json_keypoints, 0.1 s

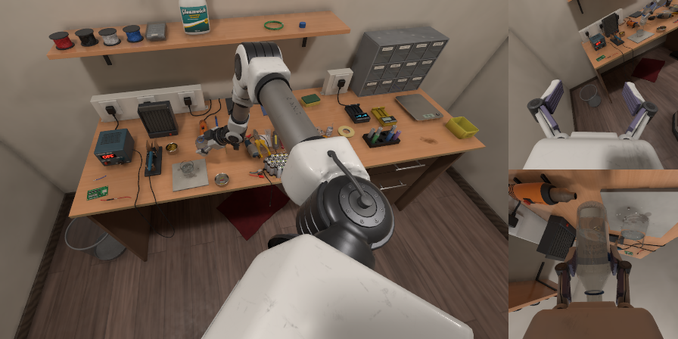R 647 -496 127, 76 16 -63, -46 82 -35, 50. L 613 352 324, 53 -81 -25, -82 -42 -38, 96. Camera 98 -63 819, 34 -51 -79, -83 -55 0
{"right": {"points": [555.6, -514.8, 202.3, 663.1, -524.6, 139.4, 631.1, -467.1, 114.9]}, "left": {"points": [549.3, 449.0, 354.4, 565.0, 327.5, 302.0, 660.5, 375.9, 346.6]}}

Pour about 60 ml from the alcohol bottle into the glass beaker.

{"right": {"points": [544.5, -520.2, 201.9, 646.1, -533.0, 132.1, 623.6, -477.2, 116.8]}, "left": {"points": [549.2, 449.1, 354.3, 565.0, 327.6, 301.9, 660.4, 376.1, 346.6]}}
